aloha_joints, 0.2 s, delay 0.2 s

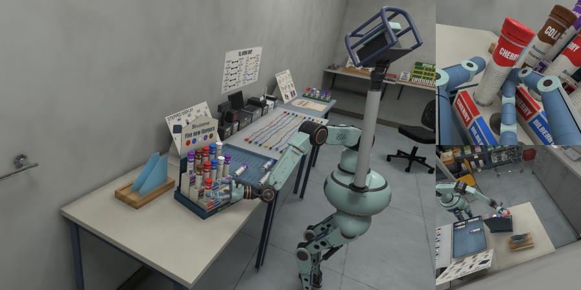R joints -63 68 69 -142 60 -118, 459 682 110, 86 50 -1, 50 -86 -1, 22, tips 0 -40 147, 7 4 147, -8 5 147. Torso joints 278. Base. Camera -80 1707 853, 41 -81 -41, -86 -49 11
[-1.094, 1.189, 1.204, -2.486, 1.052, -2.062, 0.16, 0.000, -0.040, 0.147, 0.007, 0.004, 0.147, -0.008, 0.005, 0.147, 0.278, 0.000, 0.000, 0.000]

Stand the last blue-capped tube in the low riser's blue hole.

[-1.123, 1.105, 1.387, -2.456, 1.144, -2.017, 0.15, 0.000, -0.040, 0.147, 0.007, 0.004, 0.147, -0.007, 0.005, 0.146, 0.278, 0.000, 0.000, 0.000]
